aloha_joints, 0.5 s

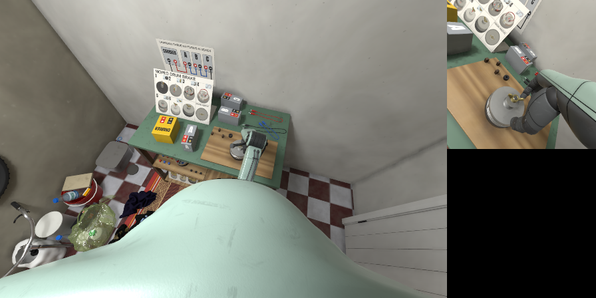R joints 15 6 105 10 -77 -17, 596 -80 134, -2 -1 -100, 100 5 -2, 32, tips 19 21 149, 20 94 150, 8 52 90, -13 48 79. Torso joints 761. Camera 98 4 928, 51 3 -86, 7 -100 0
[0.256, 0.105, 1.838, 0.178, -1.342, -0.295, 0.28, 0.019, 0.021, 0.149, 0.020, 0.094, 0.150, 0.008, 0.052, 0.090, -0.013, 0.048, 0.079, 0.761]

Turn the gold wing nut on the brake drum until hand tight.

[0.213, 0.003, 1.955, 0.107, -1.337, -0.175, 0.27, 0.020, 0.021, 0.149, 0.019, 0.090, 0.149, 0.008, 0.052, 0.089, -0.014, 0.048, 0.079, 0.761]
